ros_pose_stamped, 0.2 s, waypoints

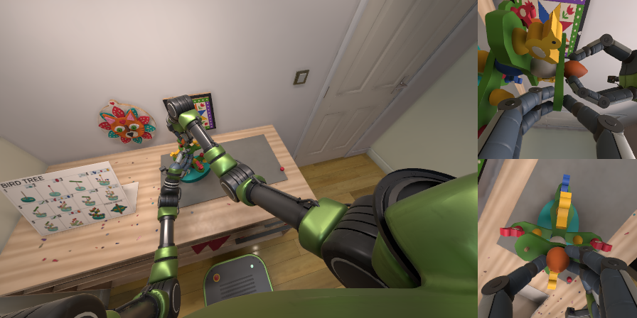R 696 100 269, 0 0 -100, -76 -65 0, 21, tips 0 -21 144, 12 18 146, -12 18 145. L 639 92 241, 84 -54 1, -1 0 100, 8, tips 0 14 145, 12 -11 147, -12 -11 147. Base. Camera 104 -19 842, 58 -16 -80, -26 -97 0
right_pose: {position: {x: 0.6960, y: 0.0997, z: 0.2695}, orientation: {x: 0.907, y: -0.421, z: 0.001, w: 0.000}}
right_gripper: {position: 0.0214}
right_thumb: {thumb_x: 0.0000, thumb_y: -0.0207, thumb_z: 0.1436}
right_index: {index_x: 0.0115, index_y: 0.0179, index_z: 0.1455}
right_middle: {middle_x: -0.0115, middle_y: 0.0176, middle_z: 0.1455}
left_pose: {position: {x: 0.6389, y: 0.0917, z: 0.2406}, orientation: {x: 0.618, y: 0.337, z: 0.341, w: 0.623}}
left_gripper: {position: 0.0077}
left_thumb: {thumb_x: 0.0000, thumb_y: 0.0141, thumb_z: 0.1454}
left_index: {index_x: 0.0115, index_y: -0.0107, index_z: 0.1470}
left_middle: {middle_x: -0.0115, middle_y: -0.0107, middle_z: 0.1466}
base: {forward: 0.0000, left: 0.0000, turn_left: 0.000}

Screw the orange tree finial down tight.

right_pose: {position: {x: 0.6973, y: 0.0994, z: 0.2694}, orientation: {x: 0.915, y: -0.403, z: -0.002, w: 0.001}}
right_gripper: {position: 0.0225}
right_thumb: {thumb_x: 0.0000, thumb_y: -0.0211, thumb_z: 0.1436}
right_index: {index_x: 0.0115, index_y: 0.0188, index_z: 0.1454}
right_middle: {middle_x: -0.0115, middle_y: 0.0185, middle_z: 0.1454}
left_pose: {position: {x: 0.6389, y: 0.0925, z: 0.2400}, orientation: {x: 0.621, y: 0.337, z: 0.339, w: 0.621}}
left_gripper: {position: 0.0099}
left_thumb: {thumb_x: 0.0000, thumb_y: 0.0162, thumb_z: 0.1454}
left_index: {index_x: 0.0115, index_y: -0.0127, index_z: 0.1470}
left_middle: {middle_x: -0.0115, middle_y: -0.0127, middle_z: 0.1466}
